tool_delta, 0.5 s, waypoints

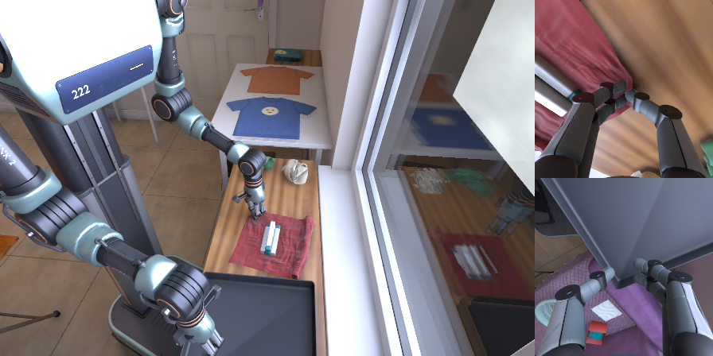R -143 729 266, 0 100 0, 88 0 -48, 26, tips 0 -22 145, 12 21 147, -12 21 147. L -37 829 744, 2 100 -2, -58 3 81, 0, tips 0 10 146, 12 -5 147, -12 -2 147. Base. Camera 846, 1 66 75, 100 -1 0

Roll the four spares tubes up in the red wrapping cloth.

R501500486500500500501t500499500i500501500m500501500 L500502490500500499500t500479488i500517491m500518490 B500500500
